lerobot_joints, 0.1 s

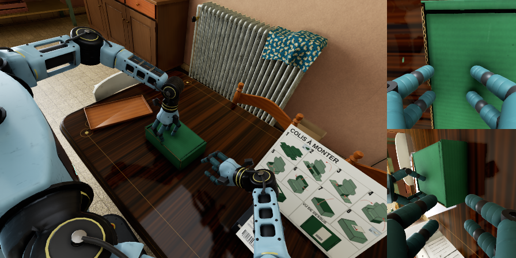R joints 66 61 -84 91 -45 54 -84, 488 -153 125, 3 82 -58, -2 -57 -82, 33, tips 18 -25 131, 19 25 131, -19 25 131, -19 -25 131. L joints 89 25 -105 86 -84 78 62, 470 85 89, -12 0 -99, 99 5 -12, 43, tips 19 30 130, 19 -29 131, -19 -29 130, -19 28 130. Torso joints 675. Base. Camera 125 -350 715, 53 44 -72, 73 -67 13
{"right_j1.pos": 65.6, "right_j2.pos": 60.6, "right_j3.pos": -84.5, "right_j4.pos": 91.0, "right_j5.pos": -45.0, "right_j6.pos": 53.7, "right_j7.pos": -83.6, "right_grip.pos": 30, "right_thumb_x.pos": 18.4, "right_thumb_y.pos": -24.7, "right_thumb_z.pos": 131.3, "right_index_x.pos": 18.6, "right_index_y.pos": 24.6, "right_index_z.pos": 131.1, "right_middle_x.pos": -18.6, "right_middle_y.pos": 24.6, "right_middle_z.pos": 131.1, "right_ring_x.pos": -18.6, "right_ring_y.pos": -25.1, "right_ring_z.pos": 131.2, "left_j1.pos": 88.7, "left_j2.pos": 25.4, "left_j3.pos": -104.9, "left_j4.pos": 86.3, "left_j5.pos": -83.9, "left_j6.pos": 77.9, "left_j7.pos": 62.3, "left_grip.pos": 38, "left_thumb_x.pos": 18.8, "left_thumb_y.pos": 30.3, "left_thumb_z.pos": 130.2, "left_index_x.pos": 18.6, "left_index_y.pos": -28.7, "left_index_z.pos": 130.6, "left_middle_x.pos": -18.6, "left_middle_y.pos": -28.7, "left_middle_z.pos": 130.5, "left_ring_x.pos": -18.6, "left_ring_y.pos": 27.6, "left_ring_z.pos": 130.3, "t1.pos": 674.8, "forward.pos": 0.0, "left.pos": 0.0, "turn_left.pos": 0.0}

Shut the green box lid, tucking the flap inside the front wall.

{"right_j1.pos": 65.6, "right_j2.pos": 60.1, "right_j3.pos": -84.5, "right_j4.pos": 90.4, "right_j5.pos": -44.9, "right_j6.pos": 53.9, "right_j7.pos": -83.7, "right_grip.pos": 30, "right_thumb_x.pos": 18.4, "right_thumb_y.pos": -24.8, "right_thumb_z.pos": 131.3, "right_index_x.pos": 18.6, "right_index_y.pos": 25.0, "right_index_z.pos": 131.2, "right_middle_x.pos": -18.6, "right_middle_y.pos": 24.9, "right_middle_z.pos": 131.2, "right_ring_x.pos": -18.6, "right_ring_y.pos": -24.8, "right_ring_z.pos": 131.1, "left_j1.pos": 88.1, "left_j2.pos": 24.9, "left_j3.pos": -104.9, "left_j4.pos": 85.0, "left_j5.pos": -83.4, "left_j6.pos": 78.0, "left_j7.pos": 61.4, "left_grip.pos": 53, "left_thumb_x.pos": 18.8, "left_thumb_y.pos": 40.3, "left_thumb_z.pos": 131.6, "left_index_x.pos": 18.6, "left_index_y.pos": -36.0, "left_index_z.pos": 131.5, "left_middle_x.pos": -18.6, "left_middle_y.pos": -36.1, "left_middle_z.pos": 131.4, "left_ring_x.pos": -18.6, "left_ring_y.pos": 37.4, "left_ring_z.pos": 130.7, "t1.pos": 674.4, "forward.pos": -0.1, "left.pos": 0.0, "turn_left.pos": 0.0}
